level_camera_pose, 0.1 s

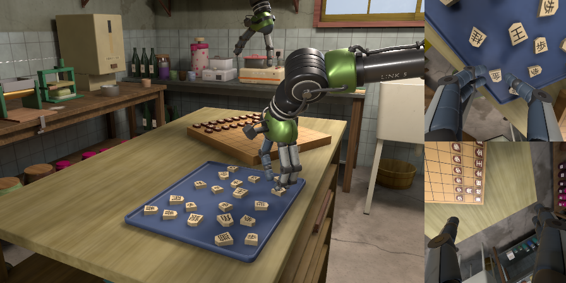R 147 99 1284, -21 96 16, -69 -26 67, 126, tips 0 -75 146, 12 74 147, -12 74 147. L 133 307 677, -1 100 -1, -40 1 92, 30, tips 0 24 145, 12 -23 146, -12 -23 147. Base. Camera 349, 0 31 95, 100 1 0
R537525571479596516431474567126t500500500i500500500m500500500 L533577419499600499460501592030t500500500i500500500m500500500 B500500500

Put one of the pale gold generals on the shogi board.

L533579419499600499459501591030
